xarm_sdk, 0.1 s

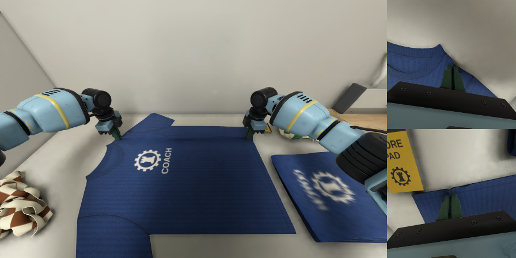R 639 -266 870, 0 -1 -100, -100 -3 0, 4. L 634 364 869, 0 0 -100, 100 1 0, 3. Base. Head 0 42. Camera 199 0 1317, 74 0 -67, 0 -100 0
right.set_servo_cartesian([638.8, -265.8, 870.0, 180.0, -0.5, -88.5])
right.set_gripper_position(29)
left.set_servo_cartesian([633.7, 363.8, 869.4, -179.9, -0.2, 90.3])
left.set_gripper_position(25)
base.move(0.0, 0.0, 0.0)
head.move(0.1, 41.9)

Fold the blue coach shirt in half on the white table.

right.set_servo_cartesian([639.1, -265.8, 893.2, 180.5, -0.5, -88.5])
right.set_gripper_position(10)
left.set_servo_cartesian([635.3, 364.7, 893.0, -180.4, -0.4, 90.8])
left.set_gripper_position(0)
base.move(-0.1, -0.1, 0.0)
head.move(0.0, 41.9)
